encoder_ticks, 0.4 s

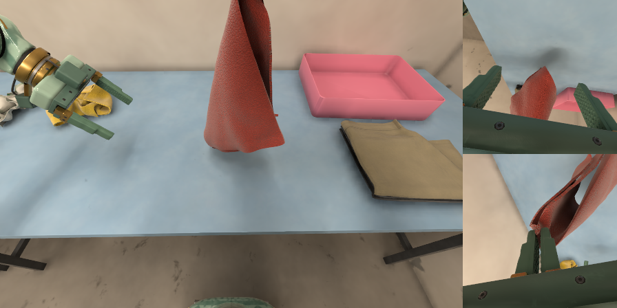R joints 134 15 -77 98 134 -130 46, 491 -27 431, 60 -3 -80, -79 13 -60, 5. L joints 73 59 -46 97 146 -106 -25, 504 252 205, 0 -65 -76, 100 -6 5, 99. Torso joints 258. Base. Head 0 52. Camera 175 0 486, 62 0 -79, 0 -100 0
3570,2222,1170,3160,3577,564,2576,5,2877,2724,1524,3156,3704,841,1762,99,258,0,0,2048,2047,2639

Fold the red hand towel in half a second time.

3547,2210,1216,3137,3546,511,2490,2,2848,2749,1540,3166,3725,886,1767,99,259,0,0,2048,2046,2638
